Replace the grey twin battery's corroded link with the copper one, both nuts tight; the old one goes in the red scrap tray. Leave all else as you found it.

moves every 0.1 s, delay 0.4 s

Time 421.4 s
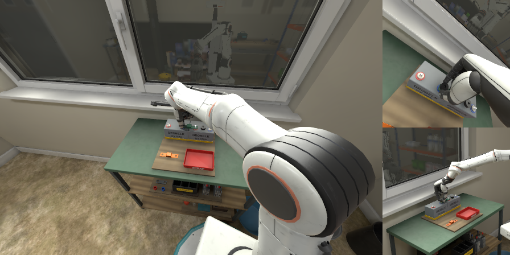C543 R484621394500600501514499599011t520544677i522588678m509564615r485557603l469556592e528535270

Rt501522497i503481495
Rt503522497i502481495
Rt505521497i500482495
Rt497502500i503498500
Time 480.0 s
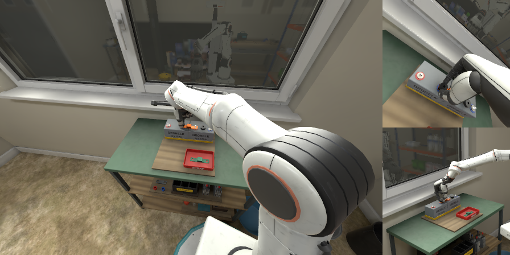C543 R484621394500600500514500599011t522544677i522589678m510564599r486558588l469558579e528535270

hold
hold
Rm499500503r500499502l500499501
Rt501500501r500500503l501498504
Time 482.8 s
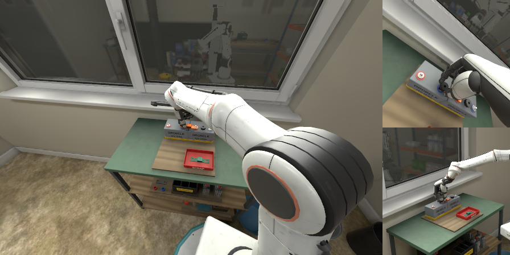C543 R484621394500600500514500599000t504552677i538580677m509563611r487557599l470555589e528535270

Rt514511496i493490495m500500501
Rt514513496i492489495
Rt514514495i493488495r500501501
Rt513515495i495486495
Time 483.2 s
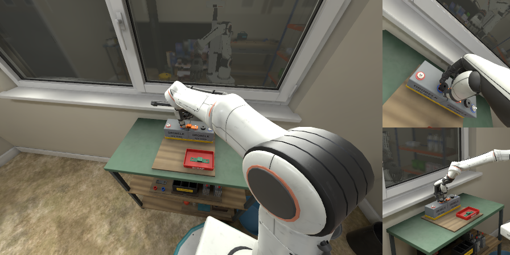C543 R484621394500600500514500599003t508549677i535583678m509563612r487557600l470555590e528535270

Ri497485495
Rt504499500i497502500
Rt502496499i499505500
Rt500496499i500505500
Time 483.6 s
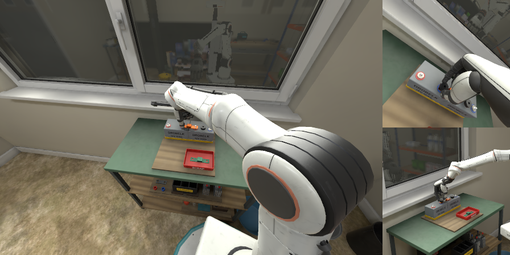C543 R484621394500600500514500599009t517545677i526588678m509563613r487557600l470555590e528535270

Rt494497500i505503500l500501501
Rt487501500i512499500
Rt482507500i516494500
Rt485510500i514491500
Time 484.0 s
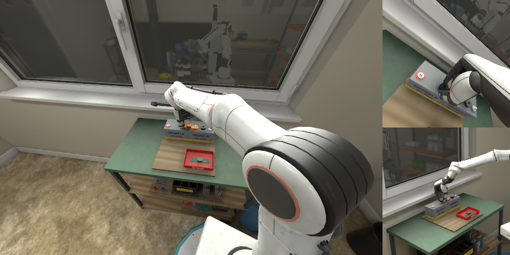C543 R484621394500600500514500599014t522542676i522591678m509563613r487558601l470555590e528535270

Rt494510500i506490499
Rt505513499i498488497
Rt512515498i493485496
Rt514510499i494489497
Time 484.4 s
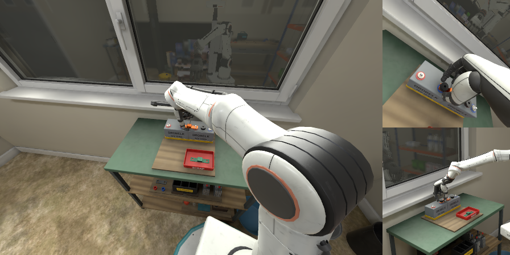C543 R484621394500600500514500599011t506544676i537589678m509563613r487558601l470556591e528535270

Ri494490497
Rt514509498i494490496
Rt514510497i493490495
Rt515511497i492490495
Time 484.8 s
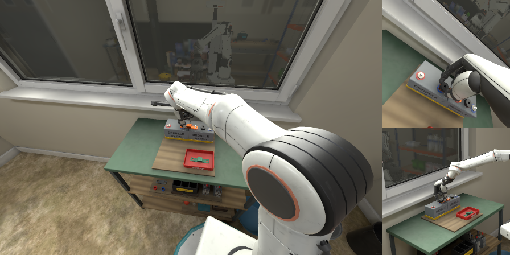C543 R484621394500600500514500599000t504552676i539581677m509563613r487558601l470556591e528535270

Rt516512496i492489495
Rt516513496i493488495
Rt515515495i494486495
Rt512517495i496485495
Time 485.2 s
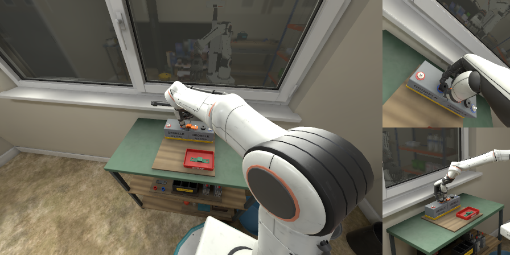C543 R484621394500600500514500599003t508549676i535584678m509563613r487558601l470556591e528535270

Rt503500499i496501500
Rt500497499i498503500
Rt499496499i499505500
Rt497497500i503503500
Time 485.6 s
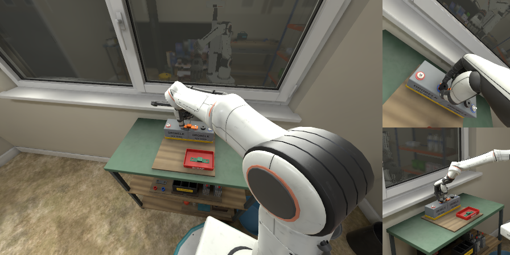C543 R484621394500600500514500599010t520544677i524588678m509563613r487558601l470556591e528535270

Rt490500500i510500500
Rt484505500i516496500
Rt483509500i516492500
Rt490510500i509491499
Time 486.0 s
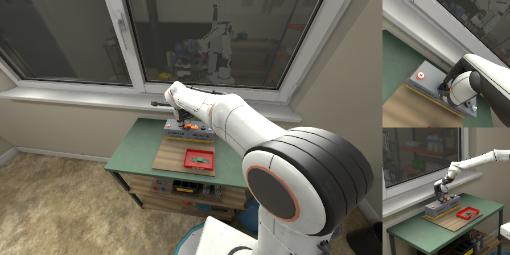C543 R484621394500600500514500599015t521541676i522592678m509563613r487558601l470556591e528535270

Rt500511499i500489498
Rt510514498i494486496
Rt512515498i492485496
Rt513509499i494490497
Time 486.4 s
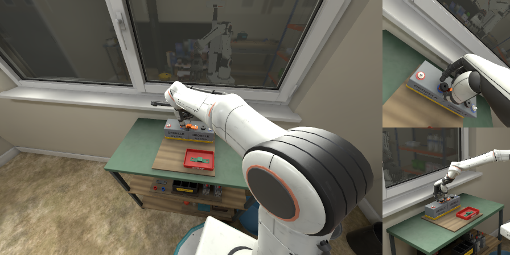C543 R484621394500600500514500599008t503546677i540587678m509563613r487558601l470556591e528535270

Rt513509499i494491497
Rt514509498i494491496
Rt514510497i493490495
Rt514512496i493489495
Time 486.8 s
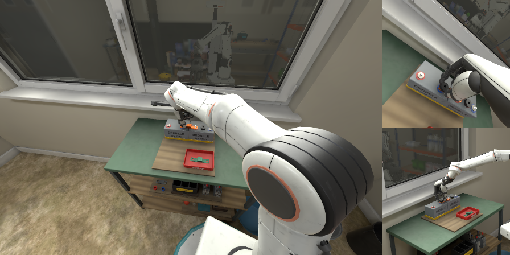C543 R484621394500600500514500599000t504552676i538580678m509563613r487558601l470556591e528535270

Rt514513496i493488495
Rt514514495i494487495
Rt512516495i495486495
Rt510517495
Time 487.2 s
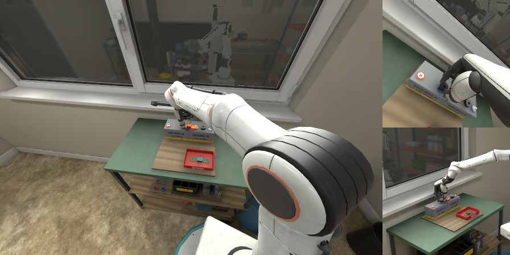C543 R484621394500600500514500599005t510547677i532585678m509563613r487558601l470556591e528535270

Rt503498500i498502500
Rt501496499i500505500
Rt499496499i501505500
Rt493498500i507502500
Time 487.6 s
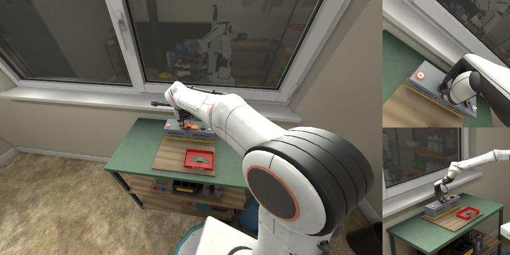C543 R484621394500600500514500599010t520544677i523588678m509563613r487558601l470556591e528535270

Rt486502500i513498500
Rt482507500i516493500
Rt486510500i512491500
Rt496511500i504490499
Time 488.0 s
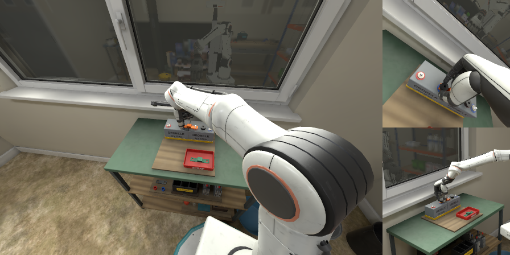C543 R484621394500600500514500599016t521541676i523592678m509563613r487558601l470556591e528535270

Rt507513499i497487497
Rt513515498i493485496
Rt514510499i494489497
Rt513509499i493490496
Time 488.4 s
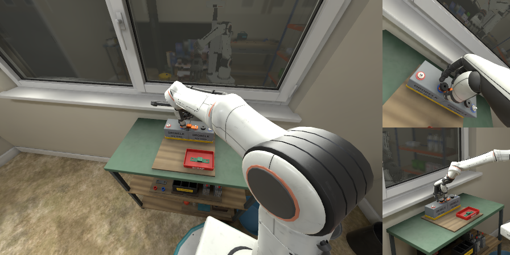C543 R484621394500600500514500599005t501548677i540585678m509563613r487558601l470556591e528535270

Rt514509498
Rt514510497i493490495
Rt515511496i493489495
Rt516512496i492489495
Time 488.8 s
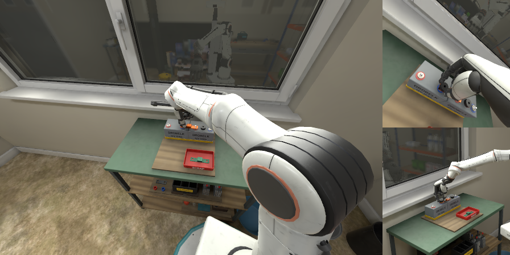C543 R484621394500600500514500599000t505552677i538581678m509563613r487558601l470556591e528535270

Rt516514496i493487495
Rt514516495i494486495
Rt511517495
Rt502500499i496501499
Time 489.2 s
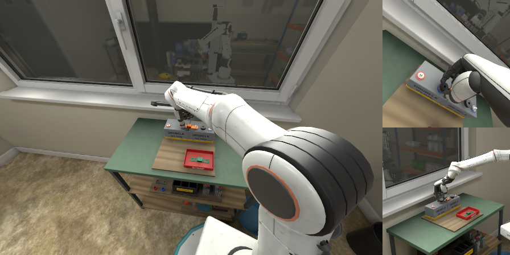C543 R484621394500600500514500599006t510547677i532586678m509563613r487558601l470556591e528535270

Rt500497499i499504500
Rt499496499i500505500
Rt496497500i504503500
Rt489500500i511499500
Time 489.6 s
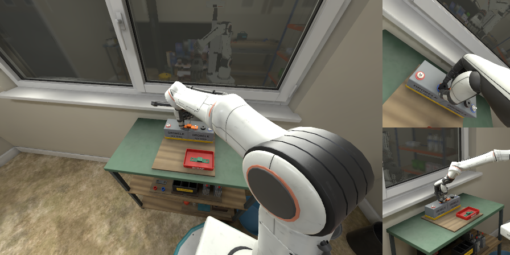C543 R484621394500600500514500599010t522544677i523588678m509563613r487558601l470556591e528535270

Rt483506500i516494500
Rt484509500i515491500
Rt492510500i508491499
Rt503512499i499489498
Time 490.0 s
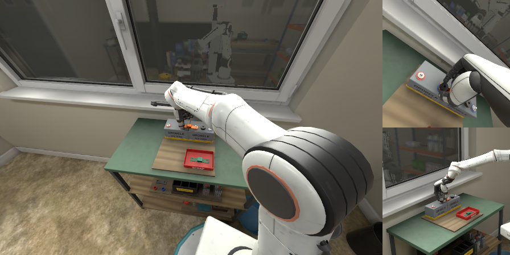C543 R484621394500600500514500599017t519540676i524593678m509563613r487558601l470556591e528535270

Rt510515498i493486496
Rt511514498i492486496
Rt513509499i494491497
hold
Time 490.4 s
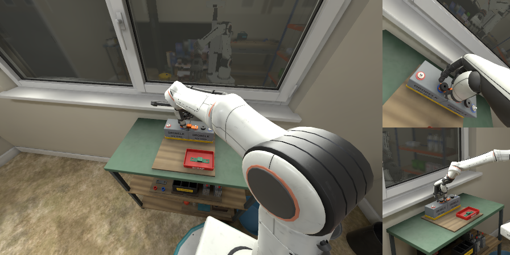C543 R484621394500600500514500599002t502549677i541583678m509563613r487558601l470556591e528535270

Rt514509498i494491496
Rt514510497i493490495
Rt515511496i492490495
Rt515513495i493488495
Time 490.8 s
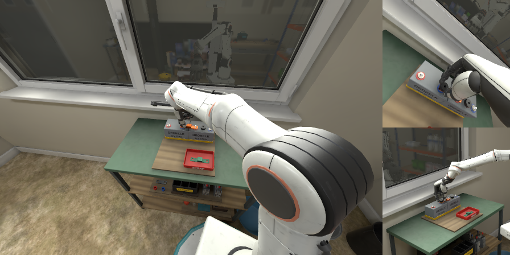C543 R484621394500600500514500599000t506551677i537581678m509563613r487558601l470556591e528535270

Rt514514495i494487495
Rt512516495i495486495
Rt511517495
Rt504498500i497504500
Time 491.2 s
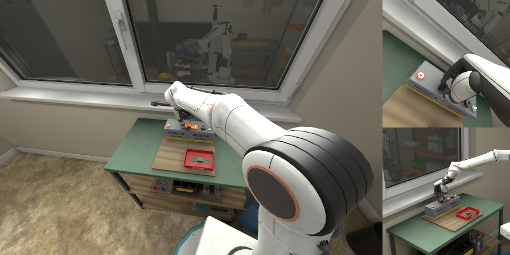C543 R484621394500600500514500599007t513546677i530586678m509563613r487558601l470556591e528535270

Rt503495500i499506500
Rt501496500i502505500
Rt493498500i508502500
Rt485504500i514497500
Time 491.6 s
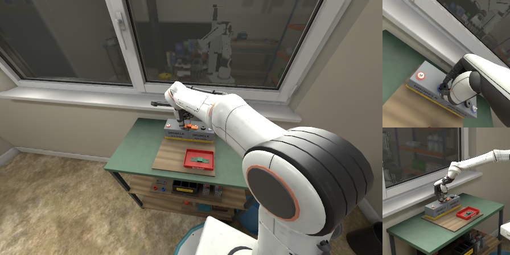C543 R484621394500600500514500599010t518544677i522588678m509563613r487558601l470556591e528535270

Rt482508500i516492500
Rt488510500i511491500
Rt499511499i503490499
Rt508514498i495487497
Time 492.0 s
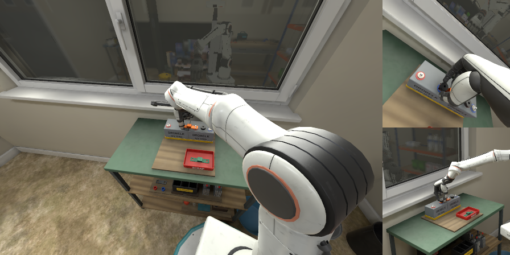C543 R484621394500600500514500599016t516540677i527592678m509563613r487558601l470556591e528535270

Rt512515497i492485495
Rt513509499i494490497
Ri494490496
Rt514508498i494491496
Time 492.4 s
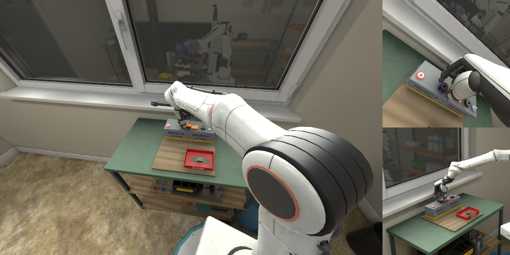C543 R484621394500600500514500599000t503551677i540581677m509563613r487558601l470556591e528535270

Rt515509497i493491495
Rt517510497i493490495
Rt518511497i493490496
Rt518512497i493489496
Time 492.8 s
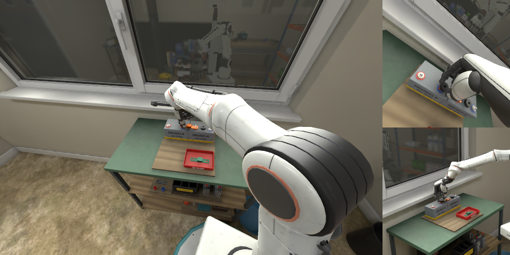C543 R484621394500600500514500599000t505552676i536581678m509563613r487558601l470556591e528535270

Rt519513496i494488495
Ri496487495
Rt512497501i496503500
Rt511494501i498506500
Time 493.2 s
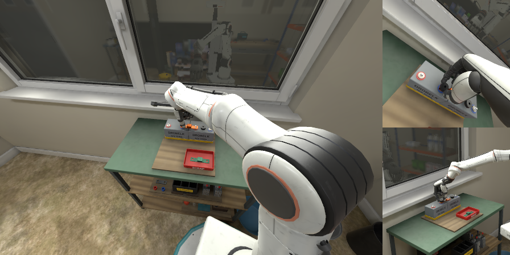C543 R484621394500600500514500599004t508548676i530585678m509563613r487558601l470556591e528535270

Rt508494500
Rt498498500i505502500
Rt488502500i512498500
Rt483507500i516494500
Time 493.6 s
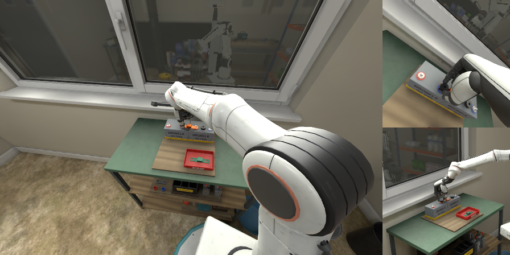C543 R484621394500600500513500599011t515544676i523589678m509563613r487558601l470556591e528535270

Rt485509500i514492500
Rt494510499i506491499
Rt504513499i497488498
Rt511515498i492485496
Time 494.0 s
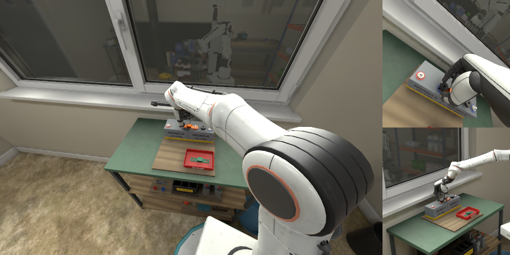C543 R484621394500600500514500599015t512541677i531591678m509563613r487558601l470556591e528535270

Rt514510500i493489497
Rt514510499
Rt514510498i494490496
Rt515510497i493490495
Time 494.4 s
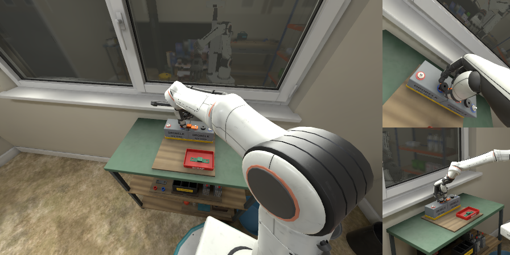C543 R484621394500600500514500599000t503551676i539581677m509563613r487558601l470556591e528535270

Rt516510497i492490495
Rt517512496i493489495
Rt517513496i493488495
Rt517514496i494487495
Ri495487495
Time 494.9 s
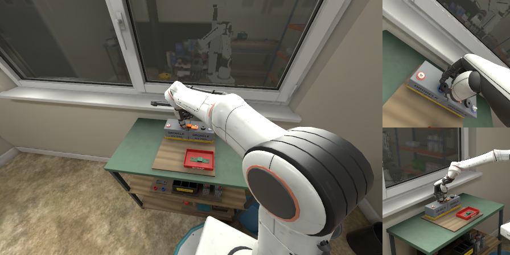C543 R483621394500600500514500599002t506550676i535583678m509563613r487558601l470556591e528535270

Rt511497501i495502500
Rt511495501i497505500
Rt509494500i498506500
Rt501497500i503503500
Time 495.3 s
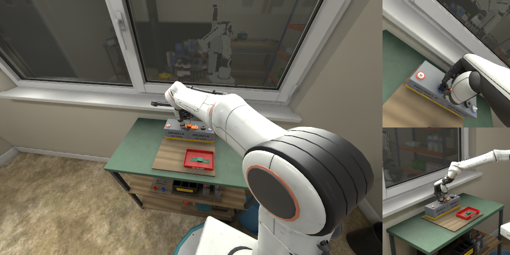C543 R484621394500600500514500599007t510547676i526586678m509563613r487558601l470556591e528535270

Rt491500500i509500500
Rt484505500i515495500
Rt483509500i516492500
Rt490510500i510491500
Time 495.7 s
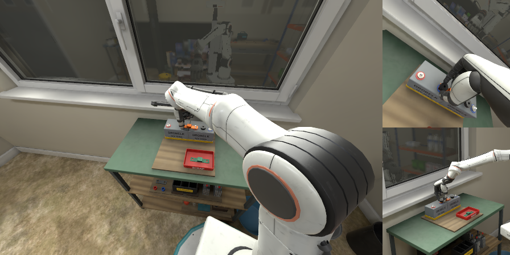C543 R484621394500600500514500599015t520541677i522592678m509563613r487558601l470556591e528535270

Rt501512499i501489498
Rt510514498i494486496
Rt512515497i492485495
Rt513509499i493490497
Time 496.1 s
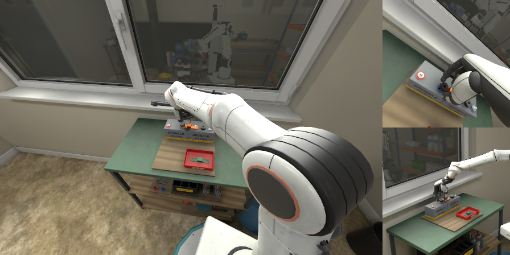C543 R484621394500600500514500599010t505544677i537588678m509563613r487558601l470556591e528535270

Rt514509499
Rt515509498i494490496
Rt516510497i493490495
Rt517511497i492490495
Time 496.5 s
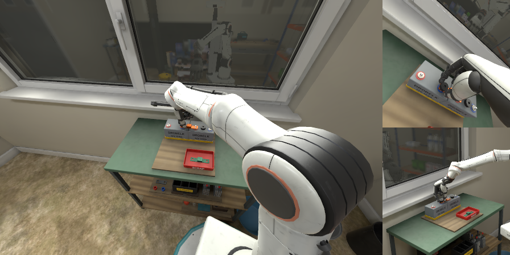C543 R484621394500600500514500599000t504552676i538581677m509563613r487558601l470556591e528535270

Rt516512496i492489495
Rt517513496i493488495
Rt516514495i495487495
hold
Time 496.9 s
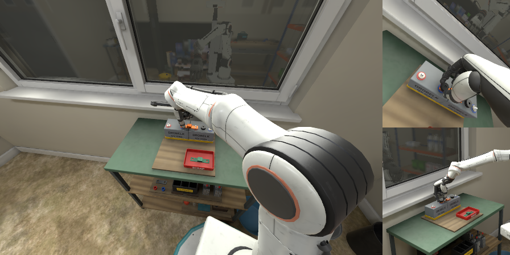C543 R483621394500600500514500599003t508549676i534583678m509563613r487558601l470556591e528535270

Rt510497501i496504500
Rt510494501i497506500
Rt507495501i499506500
Rt496498500i506502500
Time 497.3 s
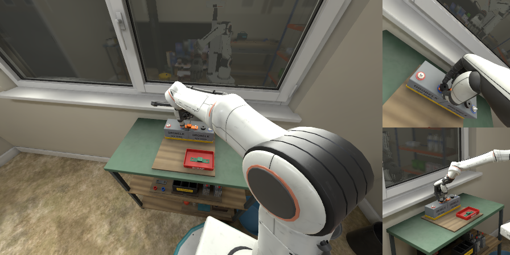C543 R484621394500600500513500599008t511546675i525587678m509563613r487558601l470556591e528535270

Rt486503500i513498500
Rt483508500i517493500
Rt487510500i513491500
Rt496511499i504490499
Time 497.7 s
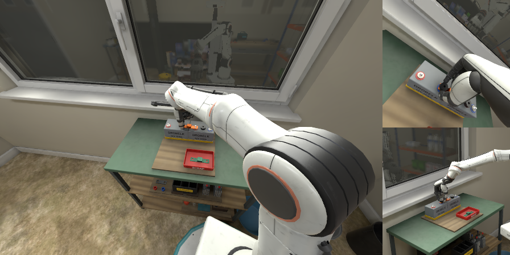C543 R484621394500600500514500599016t520540676i523592678m509563613r487558601l470556591e528535270

Rt506513499i496487497
Rt511515498i492485496
Rt514510499i494489497
Ri494490497
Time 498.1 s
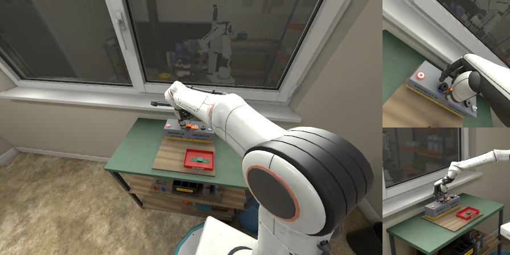C543 R484621394500600500514500599005t502548677i541585678m509563613r487558601l470556591e528535270

Rt515509498i494490495
Rt516510497i493490495
Rt517511497i492490495
Rt516512496i492489495
Rt517513496i493488495
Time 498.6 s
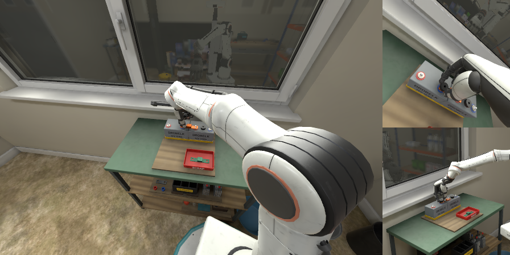C543 R484621394500600500514500599000t504551677i538581678m509563613r487558601l470556591e528535270

Rt517514496i494487495
Rt516515496
Rt510498500i495503500
Rt510495500i497505500
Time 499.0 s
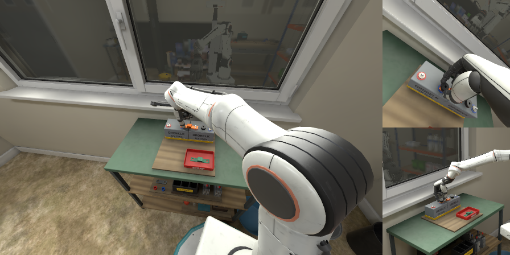C543 R484621394500600500514500599005t509548676i531585678m509563613r487558601l470556591e528535270

Rt508495500i498506500
Rt500497500i504503500
Rt490501500i511499500
Rt484506500i516494500
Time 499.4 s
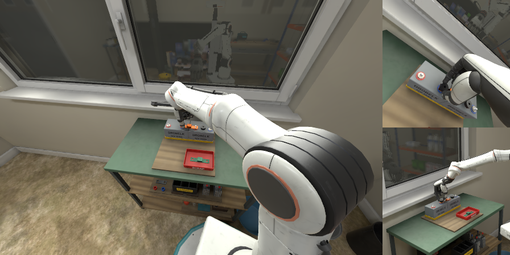C543 R484621394500600500513500599009t513545676i524588678m509563613r487558601l470556591e528535270

Rt484509500i515491500
Rt492510500i508491499
Rt503512500i499489498
Rt510515498i493486496
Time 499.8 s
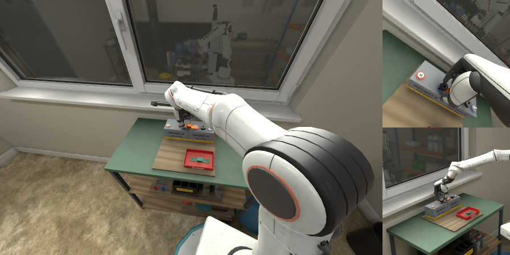C543 R484621394500600500514500599017t517540676i527593678m509563613r487558601l470556591e528535270

Rt512515498i492486496
Rt514510499i494490497
Ri494490496
Rt515510498i493490496
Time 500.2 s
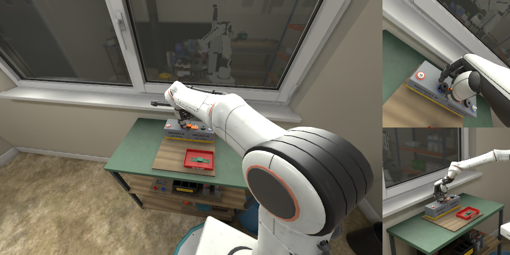C543 R484621394500600500514500599001t503551676i541582677m509563613r487558601l470556591e528535270

Rt516510497i492490495
Rt518511496i492490495
Rt518512496i493489495
Rt518514496i494488495
Ri495487495
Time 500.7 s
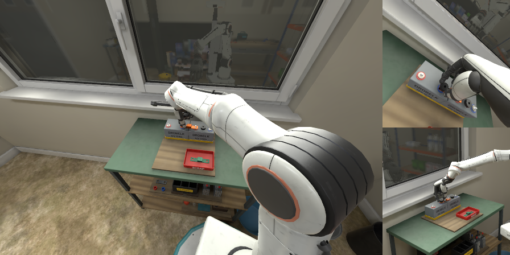C543 R483621394500600500514500599001t504551676i536582678m509563613r487558601l470556591e528535270

Rt515515495
Rt510496500i496504500
Rt510494500i498506500
Rt506495500i501506500
